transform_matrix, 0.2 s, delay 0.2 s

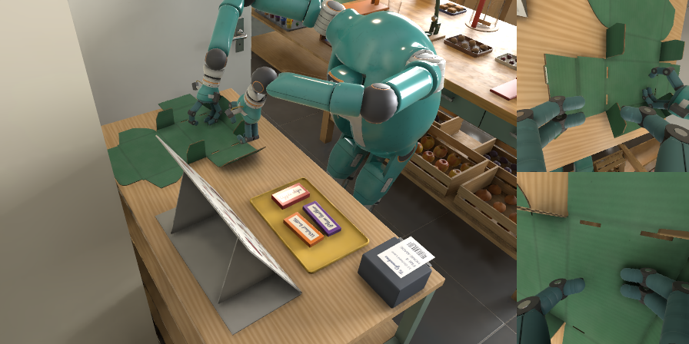R 588 -204 13, 34 11 -93, -88 -31 -36, 44, tips 0 -31 130, 12 30 131, -12 30 131. L 556 13 115, 15 -42 -90, 5 -90 43, 44, tips 0 31 130, 12 -30 131, -12 -30 130. Base. Camera 1040 992 888, -38 -66 -65, -87 48 2
right matrix: 0.332 -0.881 0.338 0.588 -0.943 -0.313 0.110 -0.204 0.009 -0.355 -0.935 0.013; gripper: 0.044; thumb: 0.000 -0.031 0.130; index: 0.012 0.030 0.131; middle: -0.012 0.030 0.131
left matrix: 0.988 0.049 0.148 0.556 0.107 -0.902 -0.418 0.013 0.113 0.429 -0.896 0.115; gripper: 0.044; thumb: 0.000 0.031 0.130; index: 0.012 -0.030 0.131; middle: -0.012 -0.030 0.130
base: 0.000 0.000 0.000

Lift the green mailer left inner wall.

right matrix: 0.330 -0.879 0.345 0.587 -0.944 -0.312 0.107 -0.204 0.013 -0.361 -0.932 0.000; gripper: 0.052; thumb: 0.000 -0.030 0.129; index: 0.012 0.031 0.132; middle: -0.012 0.045 0.136
left matrix: 0.994 0.086 0.065 0.551 0.107 -0.853 -0.510 0.073 0.011 0.514 -0.858 0.066; gripper: 0.043; middle: -0.012 -0.029 0.130
